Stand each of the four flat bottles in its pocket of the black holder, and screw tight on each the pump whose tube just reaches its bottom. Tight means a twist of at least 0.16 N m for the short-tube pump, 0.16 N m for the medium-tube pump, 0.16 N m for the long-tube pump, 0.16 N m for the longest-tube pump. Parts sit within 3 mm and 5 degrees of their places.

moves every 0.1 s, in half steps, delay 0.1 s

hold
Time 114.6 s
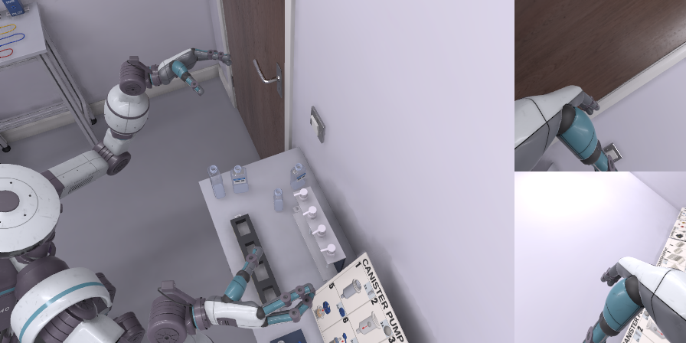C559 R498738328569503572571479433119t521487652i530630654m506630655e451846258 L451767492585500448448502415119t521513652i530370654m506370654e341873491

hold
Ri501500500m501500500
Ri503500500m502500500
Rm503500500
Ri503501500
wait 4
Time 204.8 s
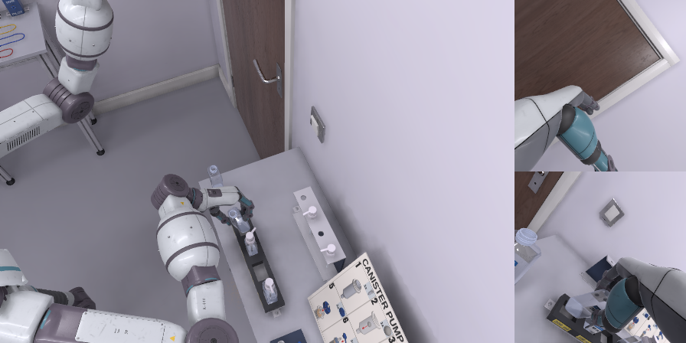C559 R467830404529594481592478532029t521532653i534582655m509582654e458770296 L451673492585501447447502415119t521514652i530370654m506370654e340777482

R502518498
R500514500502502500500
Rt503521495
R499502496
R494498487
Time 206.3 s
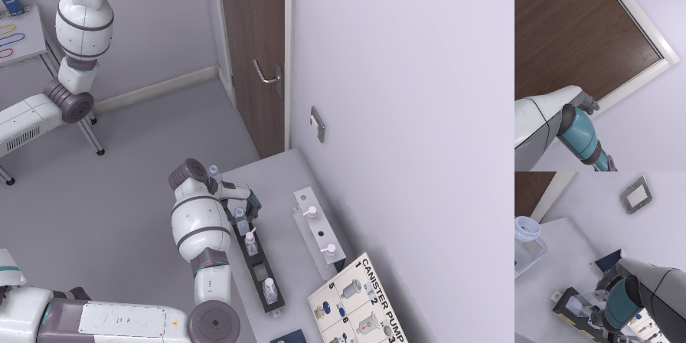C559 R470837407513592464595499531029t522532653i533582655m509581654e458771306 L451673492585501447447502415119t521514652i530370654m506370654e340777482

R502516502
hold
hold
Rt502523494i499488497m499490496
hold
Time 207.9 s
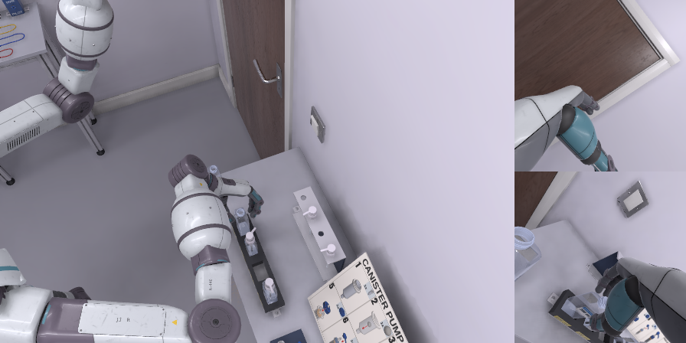C559 R471830408513593464595499533047t521524653i533591655m509591655e459768306 L451673492585500447447502415119t521514652i530370654m506370654e340777482

R545424435507466505500t500501500e487480371
R561450414513452508500e465506329
R577468403514440511500e446512311
R586470408514432513500e441482324
R588470431514436513500
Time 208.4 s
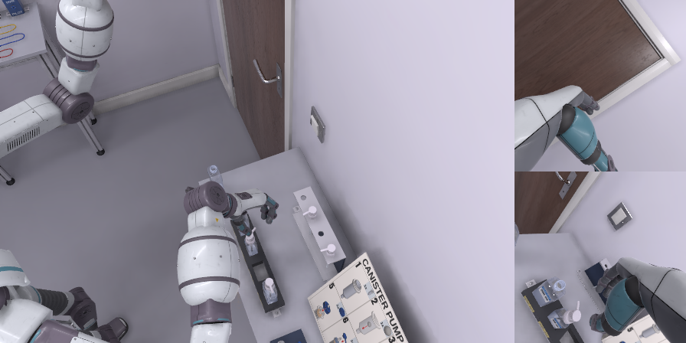C559 R486814389519596478574501567047t521524653i533592655m509592655e453764272 L451674492585501447447502415119t521514652i530370654m506370654e340778482

R586476455514442513500
R587482470512446514500
R591484472508448514500
R590484474508450514500
R593486473505450515500
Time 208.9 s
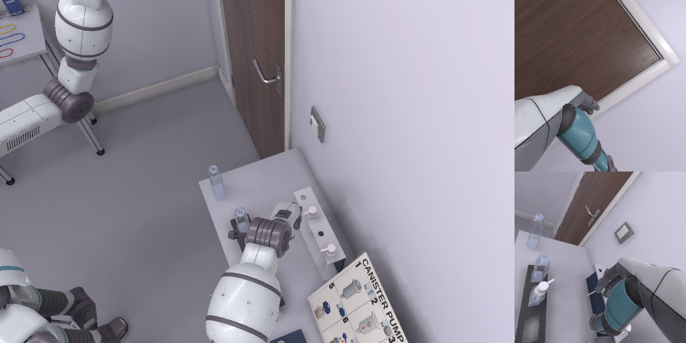C559 R508808378514599495530501595047t521524653i533592655m509592655e446756253 L451673493585501448448502415119t521514652i530370654m506370654e340777482

R599484472503450515500
R600486474501448514500
R589516480500452512500
R572556485498460512500
R545570490497476507500
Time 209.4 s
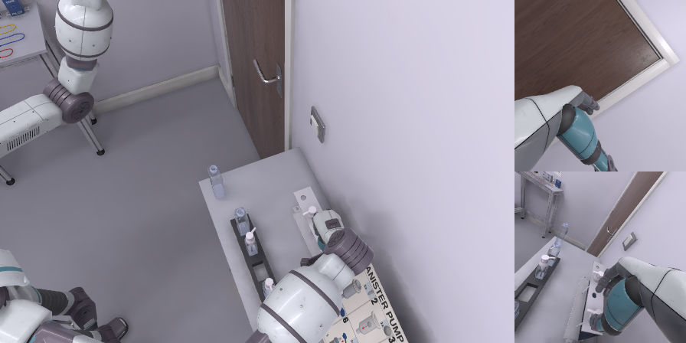C559 R531808372503600502486499599047t521524653i533592655m509592655e453761270 L451673492585501448448502415119t521514652i530370654m506370654e340777482

R517560495
R501536496
R496514497
hold
hold
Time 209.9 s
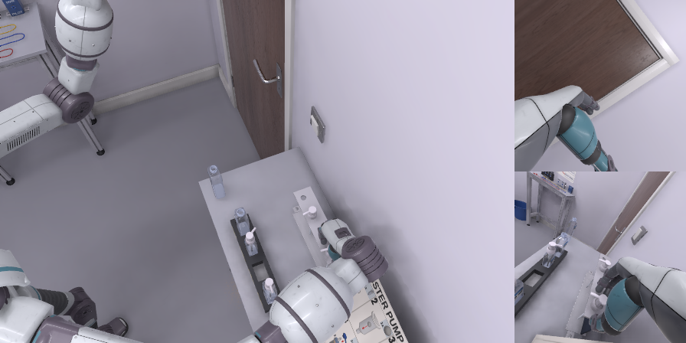C559 R535818370500600501479500598047t521524653i533592655m509592655e456766280 L451673492585501447447503415119t521514652i530370654m506370654e340777482

hold
hold
R500506500500498500500t500501500i500498500m500499500e502494502
R498512500t500505500i500494500m500495500
R500510500t500508500i500491500m500492500
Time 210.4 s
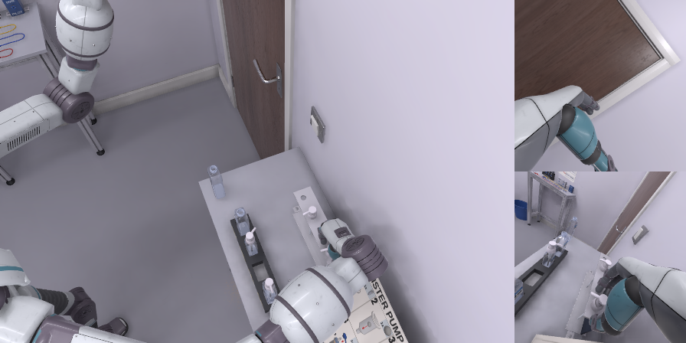C559 R535819371500600500478500598045t521525653i533590655m509591655e456765280 L451673492585501447447502415119t521514652i530370654m506370654e340777482

R500510500t500510500i500489500m500490500
Rt500511500i500493500m500489500
Ri500493500m500494500
Rt500503500m500495500
R500494500t500501499i500497499m500498499
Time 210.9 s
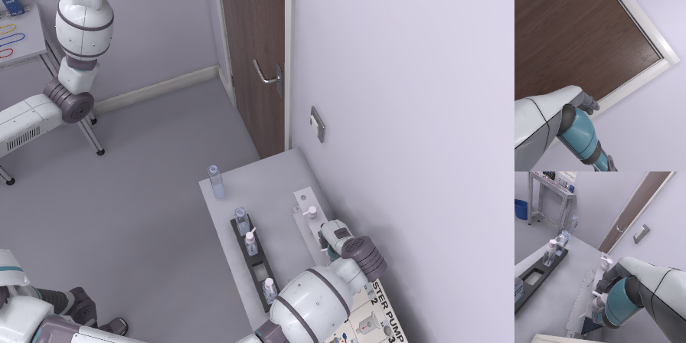C559 R535820371500600500478500598022t521536654i534579655m509579655e456766280 L451673492585501447447502415119t521514652i530370654m506370654e340777482

R500470500t501506498i499496498m500496498
R500438500500498500500t501508498
R500404500500492500500
R500386502500484500500t500509498i500496499m500496499
R500376502498474500500i500495499e519448538
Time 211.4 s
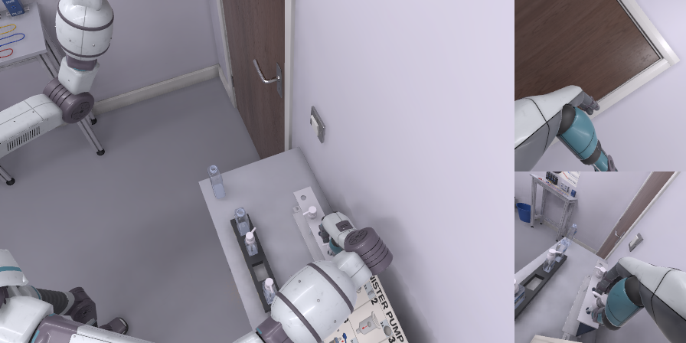C559 R535805371501600500475500597020t522536653i533577654m509578654e457762281 L451673492585501447447502415119t521514652i530370654m506370654e340777482

R495380505498468502500t500510497m499495498e519444548
R472396519498464502500t501511497i499495499
R443422534500460502500t501512497i499494499m499494498
R414460547500458502500
R398490554498456500500
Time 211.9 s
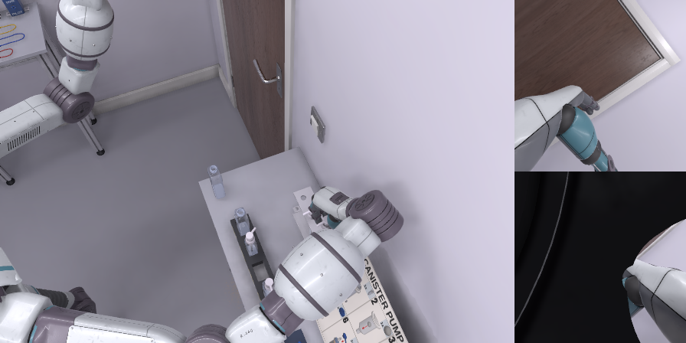C559 R527779376501600501446500584019t521537653i534576655m508577654e460751290 L451674492585501447447502415119t521514652i530370654m506370654e340777482

R391506559498454502500e501512516
R391508563500454502500e502510523
R390508565499456504500e501514529
R389510563499458504500e502518535
R389510563499460504500e501518537
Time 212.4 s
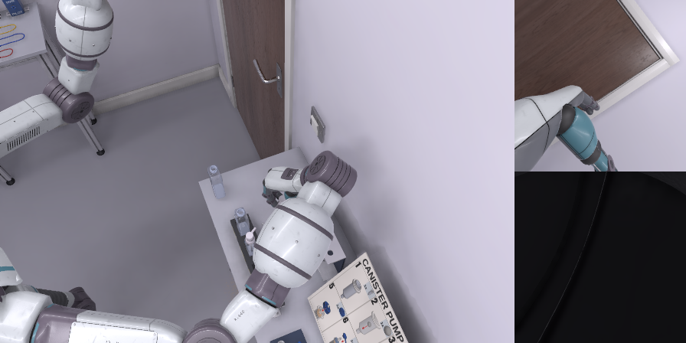C559 R499780391501600500418501557019t521537653i534576655m508577655e461754294 L451673492585501447447502415119t521514652i530370654m506370654e340777482

R389510563500462502500e502518541
R391514559500466502500e500520543
R401522553499472504500e499522540
R436528535502482502500e497520526
R470538517502490502500e498520510
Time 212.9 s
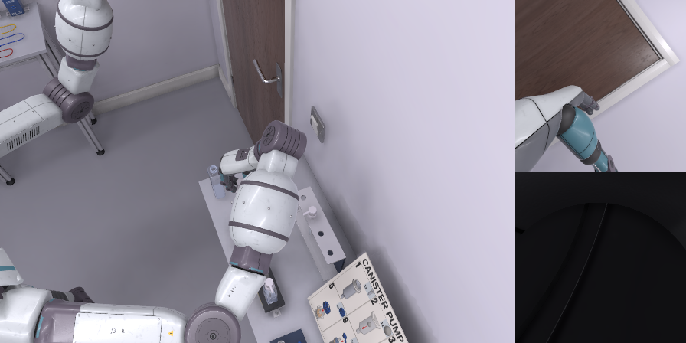C559 R472784407501600500404501530019t521537653i534576655m508577655e461758304 L451673492585500447447503415119t521514652i530370654m506370654e340777482

R491528502
Rt500508498i499496498m500496498
hold
hold
Ri499496499
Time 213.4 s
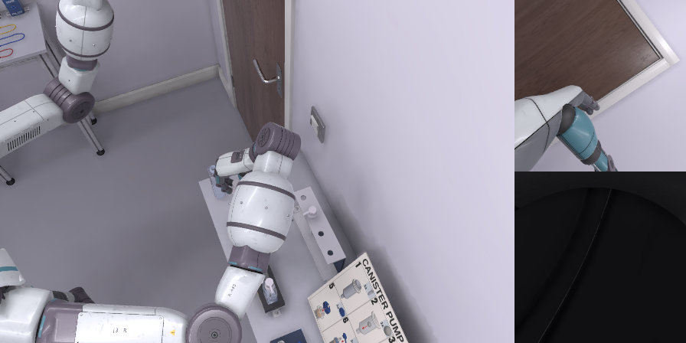C559 R470788407500600500404500527019t521537653i534576654m509577654e461761305 L451673492585501447447502415119t521514652i530370654m506370654e340777482

hold
hold
hold
R500510500499492496500
R498520502498484489500
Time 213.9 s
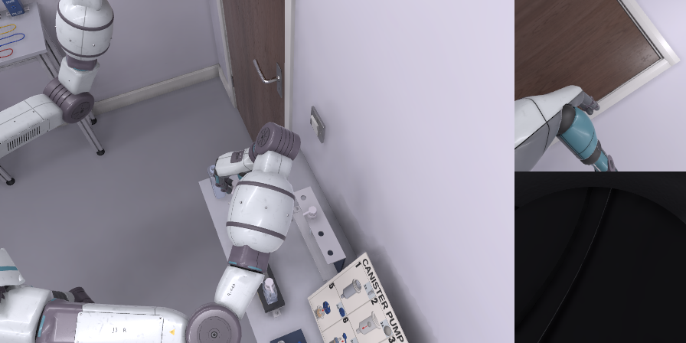C559 R470788407501600500404500527020t521537653i533577655m509577654e461761305 L451673492585501447447502415119t521514652i530370654m506370654e340777482

R496532501500474492500
R498542500500464498500e500496520
R500562500500452500500e504478523
R502576500500444500500e507464528
R500588500500442500500t500510498i499495499e506474534
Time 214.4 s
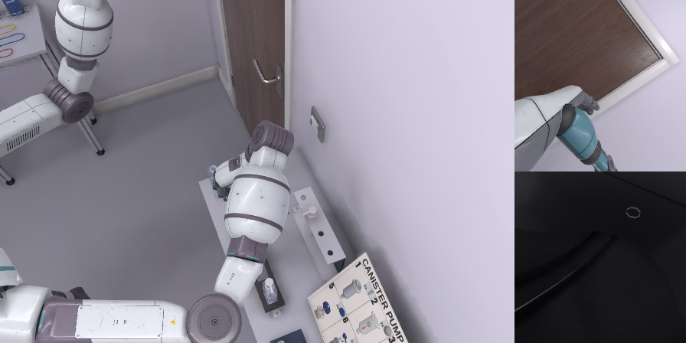C559 R470800408505600502400505494020t521537653i533577655m509577654e461760309 L451673492585501447447503415119t521514652i530370654m506370654e340777482

R500586500500442500500t500511497i499494498e503474537
R500582500500442498500m500495498e500472541
R500578500500446498500e499486538
R498560500498466500500
R498536498498488500500
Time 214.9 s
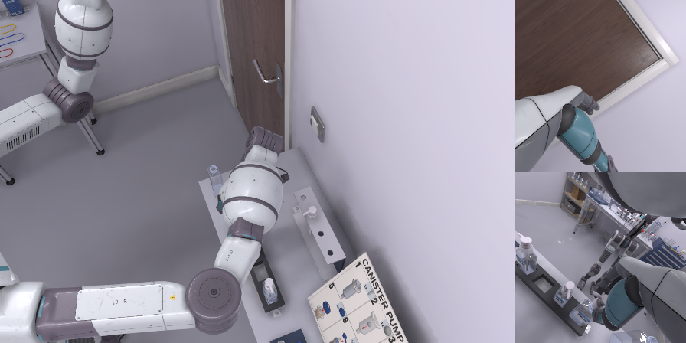C559 R470823407503600504416505446019t521537653i533576654m509577654e461754319 L451673492585501447447502415119t521514652i530370654m506370654e340777482

R502510500500504498500
R500502498500516498500t501510498i499495499
R498502498500538500500t501512497
R500502500500562500500e501506460
R502502502500586500500t502512497
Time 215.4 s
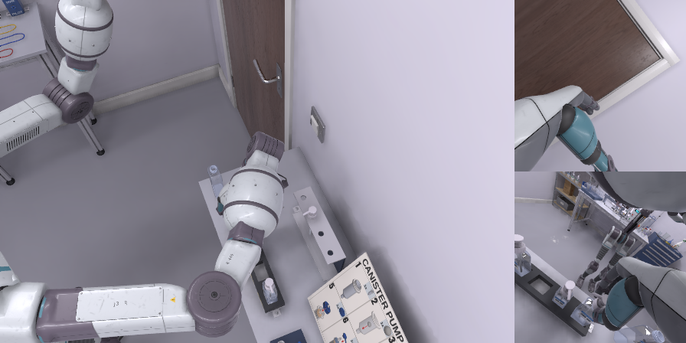C559 R470825407505600503408505461019t520537653i533576655m509577654e461756318 L451673492585501447447502415119t521514652i530370654m506370654e340777482

R500502500500604500500
R500502498502612500500
R500500498502614500500
R500500500504610501500
R500502500504606501500e484488399
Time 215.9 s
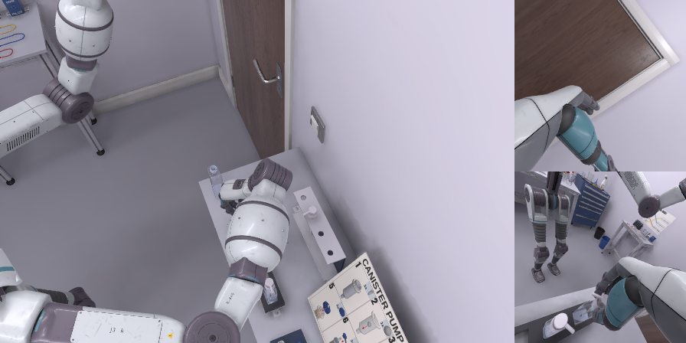C559 R470825407506600496415507551019t520537653i533576655m509578654e460758297 L451673492585501447447502415119t521514652i530370654m506370654e340777482

R500500500504596501500
R502500500504586501500
R500502500504580501500
R500500500504574499500
R500500500502570498500e493482464
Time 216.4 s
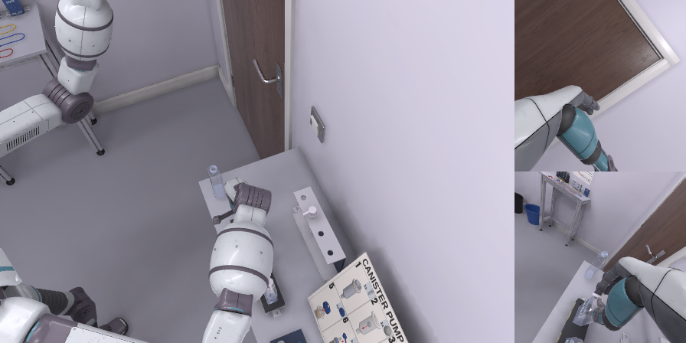C559 R470825407502600494478506597019t520537653i533576655m509578654e457755278 L451673492585501447447502415119t521514652i530370654m506370654e340777482

R500502500502568498500e496478477
R500502500502568498500
R500502500500568500500t503512497
R502502500500570500500
R502502500500574498500e503506515
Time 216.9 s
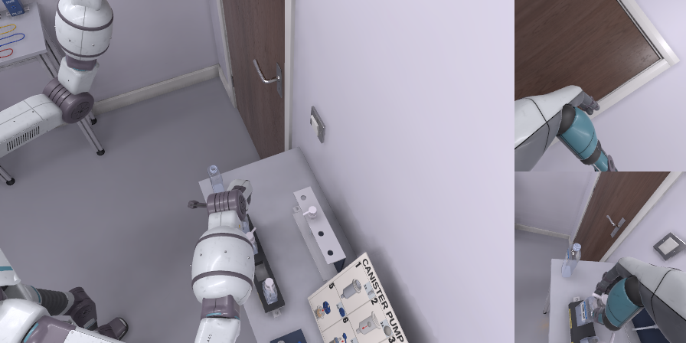C559 R470825408498600494538506592019t520537653i533576655m509578654e456752273 L451673492585501447447502415119t521514652i530370654m506370654e340777482

R500502500500582498500
R500502500500588498500
R500504500498598498500e516522566
R502502500498608498500
R502502502498612498500
